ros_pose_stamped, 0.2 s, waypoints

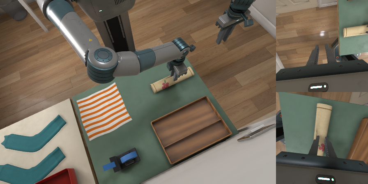R 486 163 841, 0 0 -100, 100 -1 0, 22. L 460 442 958, 0 0 -100, 0 -100 0, 26. Base. Camera 841 -117 1702, -39 6 -92, 41 91 -11
right_pose: {position: {x: 0.4857, y: 0.1628, z: 0.8412}, orientation: {x: 0.709, y: 0.705, z: 0.000, w: 0.001}}
right_gripper: {position: 0.0221}
left_pose: {position: {x: 0.4596, y: 0.4417, z: 0.9585}, orientation: {x: 1.000, y: 0.001, z: 0.001, w: 0.000}}
left_gripper: {position: 0.0260}
base: {forward: 0.0000, left: 0.0000, turn_left: 0.000}

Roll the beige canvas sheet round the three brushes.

right_pose: {position: {x: 0.4647, y: 0.1628, z: 0.8192}, orientation: {x: 0.709, y: 0.705, z: 0.001, w: 0.001}}
left_pose: {position: {x: 0.4596, y: 0.4417, z: 0.9585}, orientation: {x: 1.000, y: 0.000, z: 0.002, w: 0.000}}
base: {forward: 0.0002, left: 0.0000, turn_left: 0.000}
